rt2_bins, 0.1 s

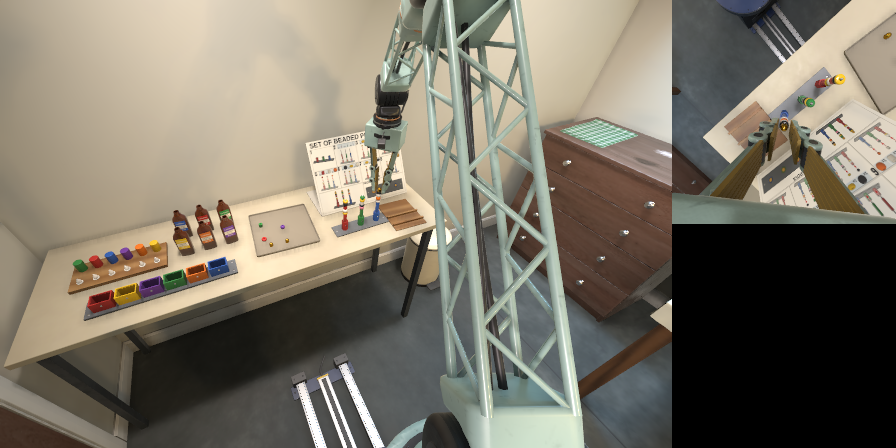R 841 -323 175, 0 0 -100, 74 67 -1, 23. Camera 57 178 803, 69 -28 -67, -38 -92 0

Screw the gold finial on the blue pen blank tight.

0 128 128 128 129 128 142 244
